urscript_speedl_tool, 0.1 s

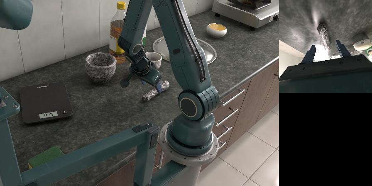R 101 656 951, 36 84 41, -75 0 66, 66. Camera 717, 5 59 81, 100 -8 0

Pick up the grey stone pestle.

speedl(in_tool([0.001, 0.000, 0.083, 0.00, 0.00, 0.00]), a=5)
rq_move(102)
